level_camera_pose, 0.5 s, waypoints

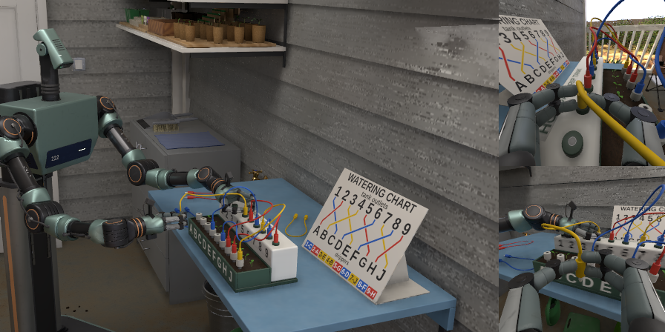R -191 699 1804, 77 0 64, 63 -9 -77, 5, tips 0 -14 129, 12 7 130, -12 10 131. L 8 703 1881, 57 20 -80, -82 9 -56, 11, tips 0 15 129, 12 -13 130, -12 -13 130. Base. Camera 842, 1 28 96, 100 -2 0
R452675701577500564563491423005t500500500i500500500m500500500 L502676720557520420418509444011t500500500i500500500m500500500 B500500500

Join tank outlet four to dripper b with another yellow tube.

R452675705577499564563491423000t500513493i500490494m500487493 L485673755549520415413508451023t500506500i500493501m500494500
